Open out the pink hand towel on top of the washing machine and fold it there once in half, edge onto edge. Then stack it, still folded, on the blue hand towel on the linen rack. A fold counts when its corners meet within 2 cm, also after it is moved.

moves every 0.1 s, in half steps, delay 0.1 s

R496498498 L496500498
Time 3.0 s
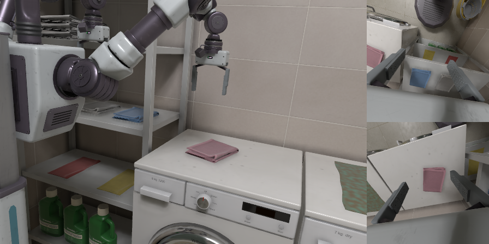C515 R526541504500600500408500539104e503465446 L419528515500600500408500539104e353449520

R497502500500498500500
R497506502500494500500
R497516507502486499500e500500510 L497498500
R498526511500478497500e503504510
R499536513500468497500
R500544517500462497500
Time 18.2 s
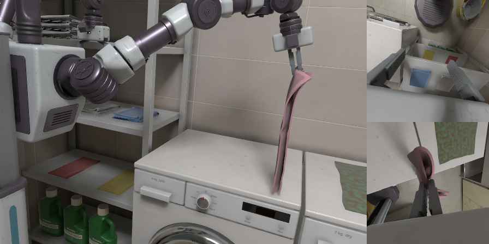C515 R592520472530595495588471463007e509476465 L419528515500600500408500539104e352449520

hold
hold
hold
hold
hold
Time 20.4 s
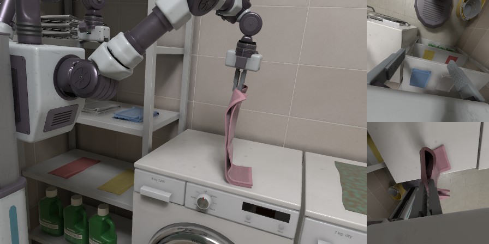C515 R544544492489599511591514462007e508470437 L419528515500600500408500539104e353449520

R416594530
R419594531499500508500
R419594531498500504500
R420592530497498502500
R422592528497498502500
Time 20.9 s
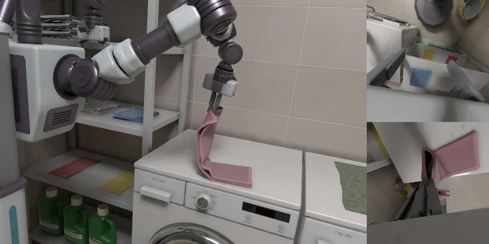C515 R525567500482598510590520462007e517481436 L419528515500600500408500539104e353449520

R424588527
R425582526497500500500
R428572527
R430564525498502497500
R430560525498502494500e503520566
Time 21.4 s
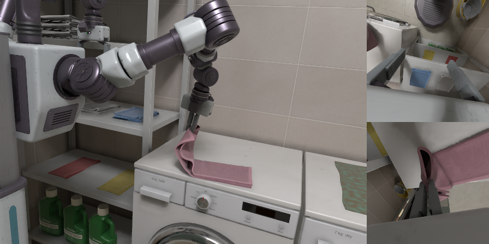C515 R510585506483598507591519463007e520486445 L419528515500600500408500539104e353448520

R430558525498500494500e501524573
R431558527498500494500e495524580
R433558526498500494500e488520587
R433556526498500494500e482520592
R437550522498500494500
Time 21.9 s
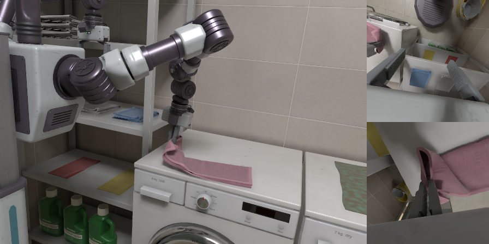C515 R492601513489599505591512462007e518491467 L419528515500600500408500539104e353448519

R448542520499500496500
R460530513499500496500
R473518510500500497508
hold
R494498499500500500523
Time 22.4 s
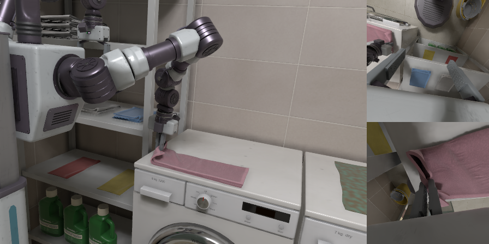C515 R482609518492600503592509461010e514494479 L419528515500600500408500539104e353448519

R499492498
R499490498500500500525
R499490498
R499490498
hold
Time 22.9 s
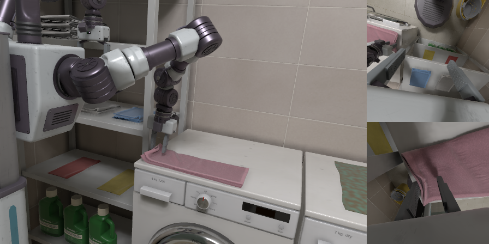C515 R482608517492600504592509461045e514493479 L419528515500600500408500539104e353448519

hold
hold
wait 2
R500488497499502496500
R507476493498504494500
R517458486496508491500
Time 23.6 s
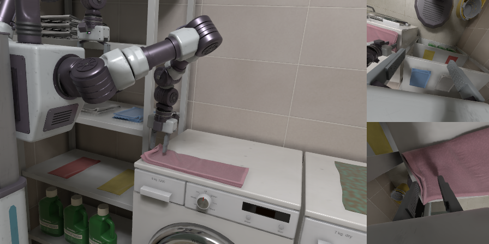C515 R483606517493600503592508461045e513491478 L419528515500600500408500539104e353448520

R530446476496514491500
R546434465496520491500
R559428458495526493500
R568426451498532497500
R573430448499534498500
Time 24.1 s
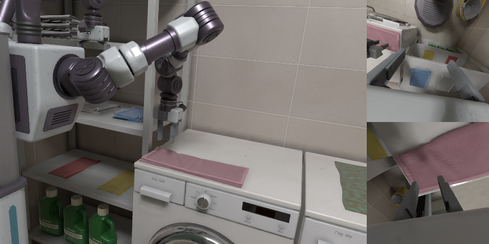C515 R493592510499600501585501447045e514482463 L419528515500600500408500539104e353448520

R575436444499534498500e519494398
R577442445499536498500
R577450445497538500500
R577458445499538498500
R577464445499538498500
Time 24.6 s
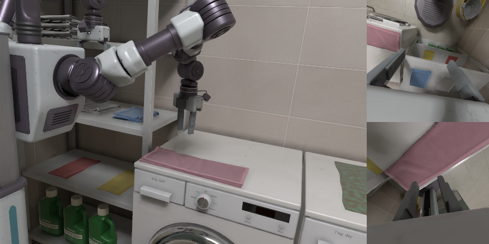C515 R511579498499600500566501425045e517482440 L419528515500600500408500539104e353449520

R578470444499540498503
R580472443500540500503e492494451
R580472443499540498503e485484462
R578470444499540498500e479474471
R578472444499540498500e480478480
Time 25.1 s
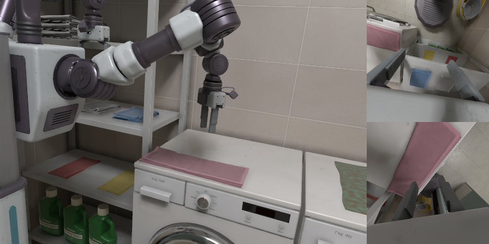C515 R530572484499600501538501408048e516481427 L419528515500600500408500539104e353449520

R580472443499540498500
R577472445499538498500e488484494
R568474451499534498500e488482504
R559478458499530498500e490484507
R540484469499522498500
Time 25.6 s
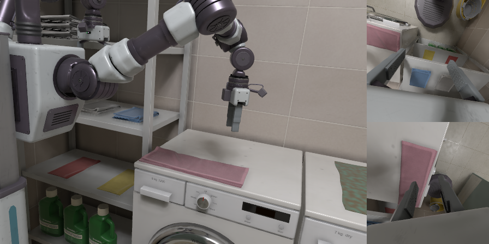C515 R549566472499600500508501400048e512477424 L419528515500600500408500539104e353449520

R527488479499514498500
R512494489499508498500
hold
hold
hold
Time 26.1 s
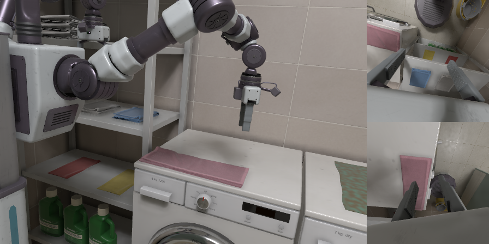C515 R554564469500600500498500400048e512477425 L419528515500600500408500539104e352449520

hold
hold
R496504498e501508502 L498506497e504508499
R496516498e501520502 L498518497e504520499
R496532498e502536503 L496534498e504536499
R497546500e502548503 L497548500e504546502
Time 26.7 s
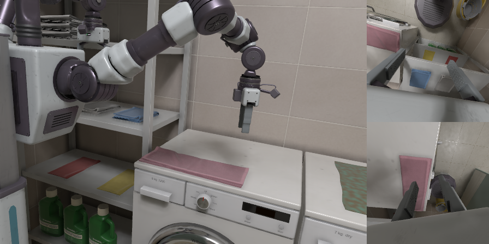C515 R553568468500600500498500400048e512480424 L419531514500600500408500539104e353452520

R497558500e507556503 L497558500e506552508
R497556500e506554501 L497558500e506552508
R499550498e504550502 L496552498e505548504
R499540498e501546504 L496542498e502546499
R496542498e501546504 L496542498e502546499
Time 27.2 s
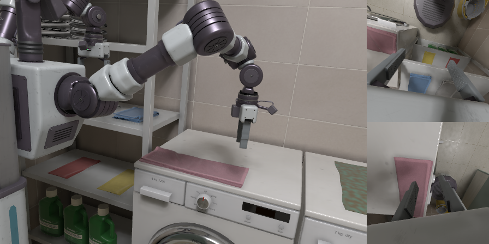C515 R554581469500600500498500400048e513492424 L419544515500600500408500539104e353464521

R496542498e501548504 L497544500e504548499
R497546500e502550503 L497548500e506548501
R499544498e502548503 L497546500e504548499
R497544500e501546504 L497544500e503546498
R497542500e500546503 L497544500e503546498
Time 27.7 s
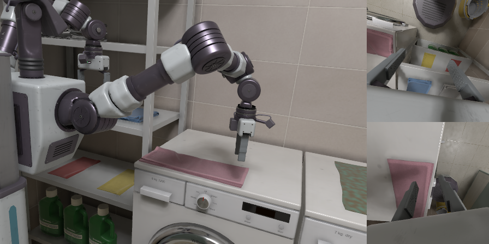C515 R554592469500600500498500400048e513503424 L419556515500600500408500539104e353475521

R497542500e501546504 L496544498e503546498
R497536500e498544504 L496536498e502544496
R499522498e496532505 L499522498e501534492
hold
R496498498 L496502498
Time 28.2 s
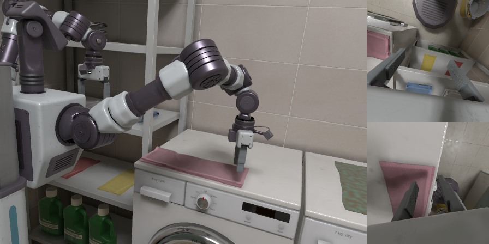C515 R554599469500600500498500400048e512512425 L419563515500600500408500539104e353484519

hold
hold
hold
R501516502
R504532502
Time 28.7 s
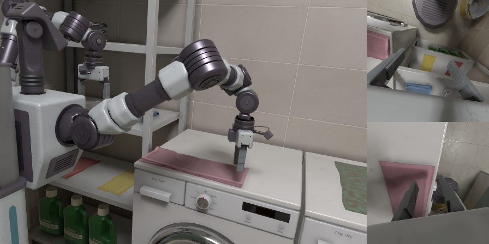C515 R554600469500600500498500400048e512512425 L419563515500600500408500539104e353484520

R504546502500502500500
R506548501
R501542502
R500530500
R497520500
